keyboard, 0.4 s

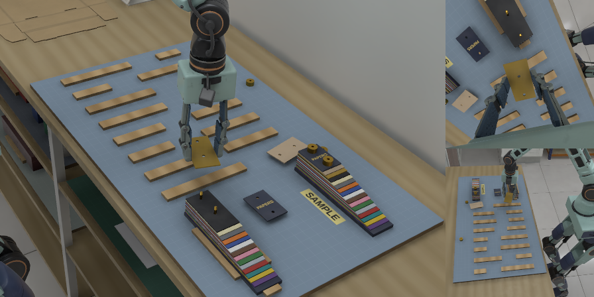R 5 787 1054, 0 100 1, -96 0 -28, 49. Base. Camera 894, 3 60 80, 100 -5 0

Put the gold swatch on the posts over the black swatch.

> d18 f1 s94 q13 x4
